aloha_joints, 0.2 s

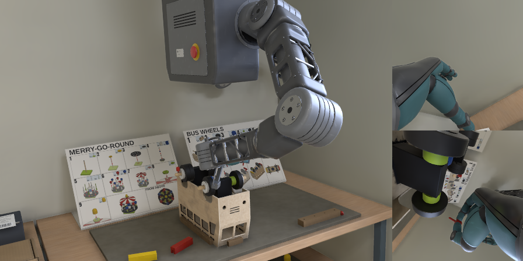R joints -28 51 -86 122 -114 -56 24, 72 -52 254, 97 1 -26, -1 100 1, 0, tips 19 37 106, 19 56 108, 6 45 63, -10 43 56. L joints 49 34 -27 125 40 -115 44, 495 190 552, 0 0 -100, -100 0 0, 96, tips 15 12 123, 21 -106 124, 4 -106 125, -13 -107 122. Torso joints 581. Base. Camera -603 -1075 589, 43 88 -19, 89 -45 -6
[0.860, 0.595, -0.468, 2.188, 0.701, -2.007, 0.767, 1.00, 0.015, 0.012, 0.123, 0.021, -0.106, 0.124, 0.004, -0.106, 0.125, -0.013, -0.107, 0.122, -0.485, 0.890, -1.503, 2.138, -1.995, -0.972, 0.415, 0.00, 0.019, 0.037, 0.106, 0.019, 0.056, 0.108, 0.006, 0.045, 0.063, -0.010, 0.043, 0.056, 0.581, 0.000, 0.000, 0.000]

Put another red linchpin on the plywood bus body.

[0.860, 0.595, -0.468, 2.188, 0.700, -2.007, 0.767, 1.00, 0.015, 0.012, 0.123, 0.021, -0.106, 0.124, 0.004, -0.106, 0.125, -0.013, -0.107, 0.122, -0.486, 0.882, -1.514, 2.114, -2.032, -0.994, 0.423, 0.00, 0.022, 0.059, 0.091, 0.024, 0.034, 0.091, 0.006, 0.045, 0.063, -0.010, 0.043, 0.056, 0.581, 0.000, 0.000, 0.000]
